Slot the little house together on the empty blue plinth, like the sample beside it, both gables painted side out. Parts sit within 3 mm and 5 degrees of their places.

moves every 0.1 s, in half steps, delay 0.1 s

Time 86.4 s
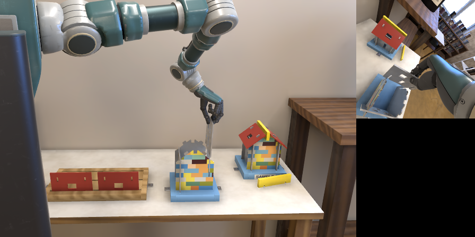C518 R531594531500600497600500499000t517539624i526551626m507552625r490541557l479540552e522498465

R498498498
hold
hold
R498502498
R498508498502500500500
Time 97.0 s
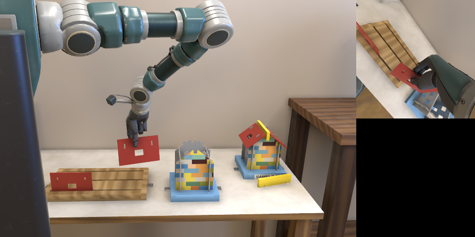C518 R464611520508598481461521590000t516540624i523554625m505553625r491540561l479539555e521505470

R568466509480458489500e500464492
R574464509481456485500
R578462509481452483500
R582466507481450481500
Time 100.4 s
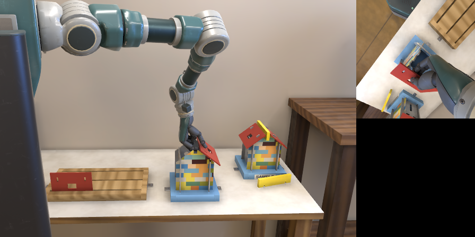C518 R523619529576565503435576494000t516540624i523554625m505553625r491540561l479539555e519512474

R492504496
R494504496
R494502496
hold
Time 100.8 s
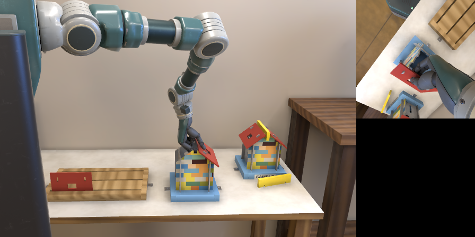C518 R523620528576565503435576494000t516540624i523554625m505553625r491540561l479539555e518514475

hold
R498498498
hold
Rt503521491i498489495m500490494
R496500498t501507498i499496499m500496499
Rt500499500i500501500m500501500
Rt500499500
R498498498t500499500i500502500m500502500
Rt500499500i500503500m500503500
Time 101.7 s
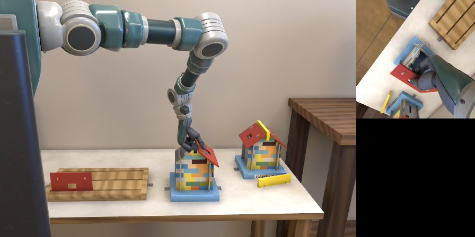C518 R522620528576565503435576494002t516537625i524555626m505554625r491540561l479539555e518514475

R496496496t500496499i500506500m500506500r500500501l500500501
R490490496t499489499i500511500m500511500r500500502l500500502
R484484495t499490500m501510500l500500503
R472472497i500506500r500500502l500500503
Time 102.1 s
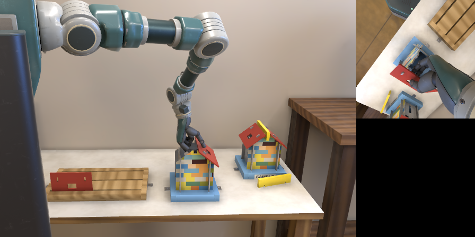C518 R521619528576565503435576494018t515530624i524564625m505563625r491540562l479539556e518514475

R462460497500498500500r500500502
R460448494498494500500r500500502l500500502
R464446493494486500500r499500502
R464454493490472500500
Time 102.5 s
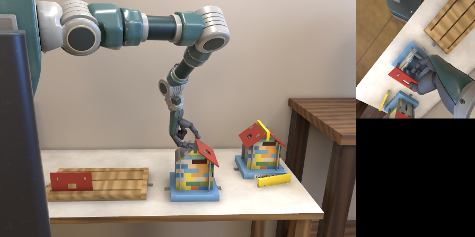C518 R514611528575565505435576491027t515526624i524568626m506567625r491540565l479539559e519510474

R462468489484458497500
R460486486480448495500
R458500488480442493500
R456510488480440491500
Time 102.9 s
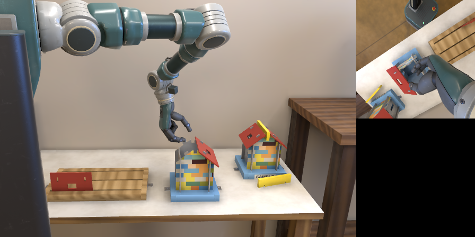C518 R506605527573565522445574462027t515526624i524568626m506567625r490540565l478539560e519508473

R456516486480440491500
R456518486480440489500
R458520486483440485500
R458522486487442483500
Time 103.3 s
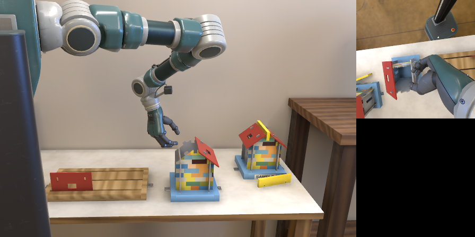C518 R496609525563564544474570433027t515526624i524568626m506568625r490540565l478539560e518515476

R458522486489442482500
R456520486489440482500
R456520486491440480500
R458520488495440480500
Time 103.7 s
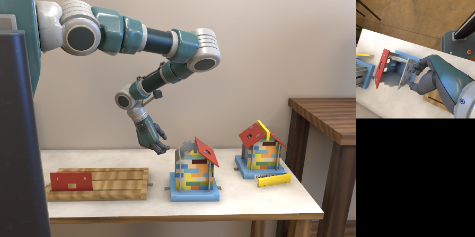C518 R487613524548562563516564425027t515526624i524568626m506568625r490540565l478539560e515524478

R460522488497442480500
R460522488499442478500
R460522488501440478500e486530505
R460520488503440478500
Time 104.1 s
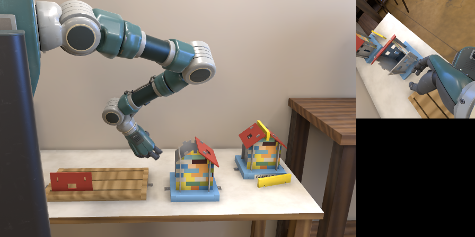C518 R478618523526557578556557440027t515526624i524568626m506568625r490540565l478539560e512533479

R460520490507440478500
R462522489509440480500
R462522491511440480500
R462522491513440482500
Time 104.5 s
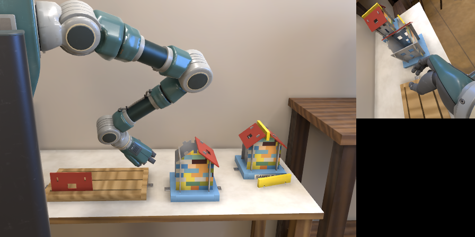C518 R469623521498551586584548474027t515526624i524568626m506568625r490540565l478539560e509539479

R460522492515440485500
R462520493517440485500
R462522493517440487500
R462522495518440489500
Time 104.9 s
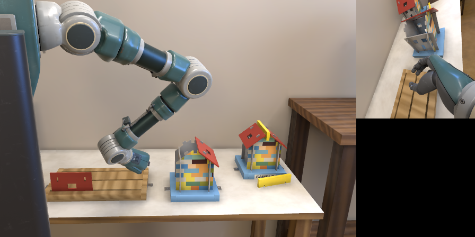C518 R460627520466544583591537518027t515526624i524568626m506568625r490540565l478539560e509543478

R462522497520440491500
R462522497522440493500
R460522496522440497500
R460520496522440499500
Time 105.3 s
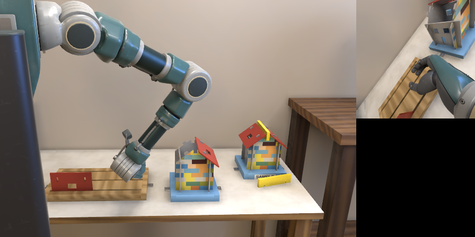C518 R451632519435536567576525560027t515526624i524568626m506568625r490540565l478539560e508546477

R460520498522440501500
R460522500522440503500e479518515
R458522500520440505500e473522521
R458522500520440507500e467528523
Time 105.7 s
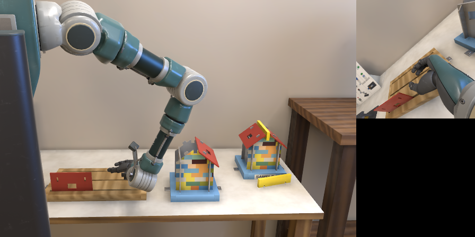C518 R442637518411526538542513590027t515526624i524568626m506568625r490540565l478539560e505549478

R458522500520442509500
R458520500516450509500
R460518498512462506500
R468512497508476504500
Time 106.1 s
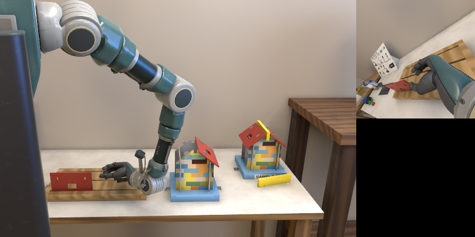C518 R432641518402518504505502600027t515526624i524568626m506568625r490540565l478539560e497556482

R478506497
R490502498
R496500498500500500500
hold
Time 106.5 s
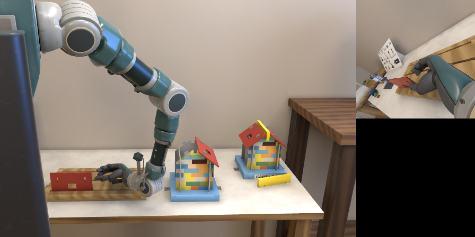C518 R429643517401517497497499600027t515526624i524568626m506568625r490540565l478539560e492559484

hold
R494500498t500505500i500495500m500495500
R488502498
R478504497t500505500i500494500m500495500
R472506497t500504500i500494500m500495500
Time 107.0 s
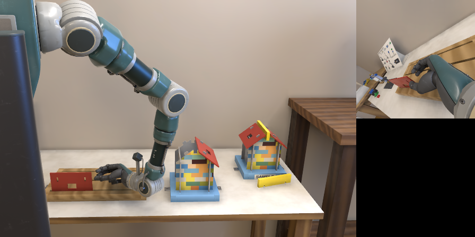C518 R428643517401517497497500600019t515529624i524564626m506564625r490540565l478539560e492560484

R468506497t500504500i500494500m500495500
R470504495t500504500i500494500m500495500
R476502495t500505500i500494500m500495500
R486502497t500505500i500494500m500495500
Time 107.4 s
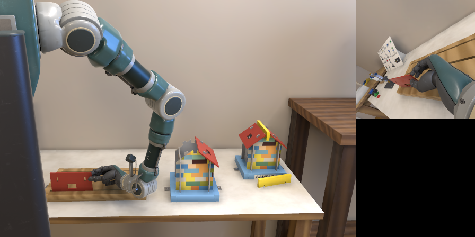C518 R421644517401517497497500600008t515534624i524557626m506558625r490540565l478539560e489562484

R492500498t500505500m500495500
Rt500505499i499496499m500498499
Rt502516494i498491496m499494496r500501498l500500498
Rt503526488i496487494m499489493r500500497l501500497
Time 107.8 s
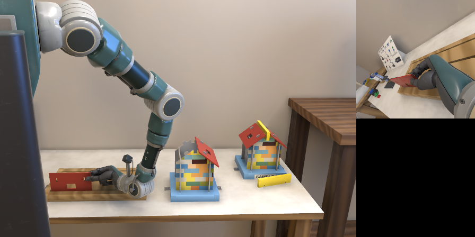C518 R420644517401517497497500600001t515537625i524553626m506554626r490540565l478539560e489563484

R500500498t504529486i496485493m499488493
Ri496484493m499487493r500500497l501501497
Rr500500497
R498498498502500500500l500500498
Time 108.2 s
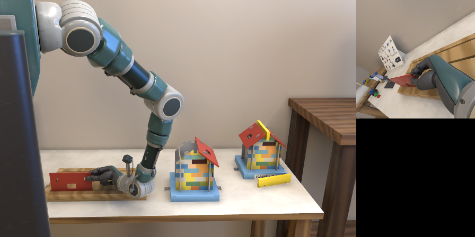C518 R420645517402517497497500600000t516539624i527551626m507553624r490540562l479540556e489563484

Rt502529486r500501497l500500498
hold
Rt504529486m497489494r500498503l500501498
Rt503529486i493489495r500500506
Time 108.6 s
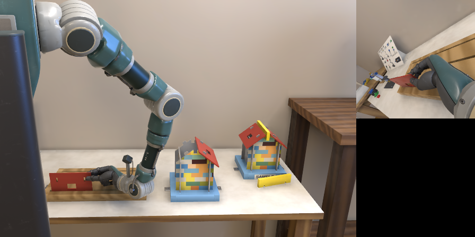C518 R420645517402517497497499600000t516538624i528551625m508552624r490541558l478540553e488563484

Rr500500506
Rt502529486r500500506
Rr500501506
Rr499501507
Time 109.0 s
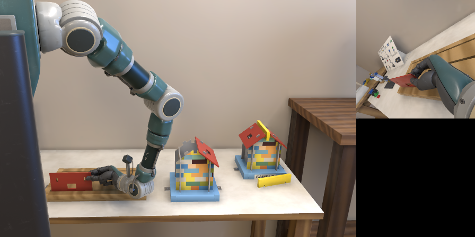C518 R420645517401517497497499600000t516539624i525552626m508552625r490539567l478541552e488563484

Rt502528487r499501507
hold
hold
hold
Rt504528487r501498502
